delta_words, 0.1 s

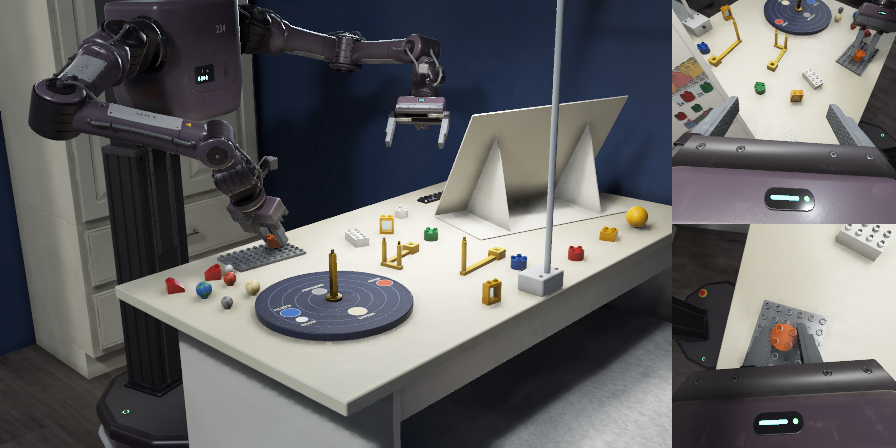R -145 571 1663, 30 80 52, 85 2 -52, 31. L 167 422 1879, -22 57 -79, -96 0 27, 110. Base. Camera 604, -1 31 95, 100 3 0

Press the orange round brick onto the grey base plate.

R left 3 down 1 near 1 close 31 L right 0 B500500500
